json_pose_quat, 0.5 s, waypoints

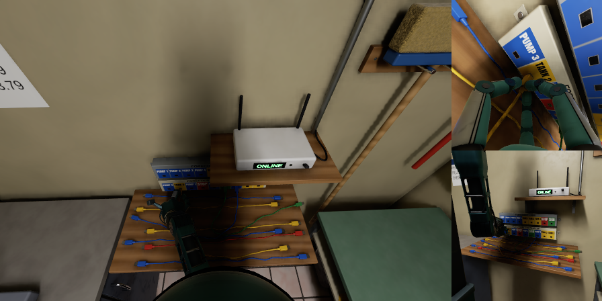R 565 195 962, 90 -2 -44, 20 -87 45, 13, tips 0 -19 151, 6 3 150, -17 10 151. Base. Camera 111 -2 1732, 68 -2 -73, -3 -100 0
{"arm": {"position": [0.565, 0.195, 0.962], "rotation": [0.143, 0.823, 0.209, 0.509], "gripper": 0.013, "thumb": [0.000, -0.019, 0.151], "index": [0.006, 0.003, 0.150], "middle": [-0.017, 0.010, 0.151]}, "base": [0.000, 0.000, 0.000]}

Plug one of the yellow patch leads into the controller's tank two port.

{"arm": {"position": [0.543, 0.196, 0.953], "rotation": [0.168, 0.730, 0.202, 0.631], "gripper": 0.015, "thumb": [0.000, -0.017, 0.152], "index": [0.011, 0.006, 0.152], "middle": [-0.014, 0.008, 0.152]}}
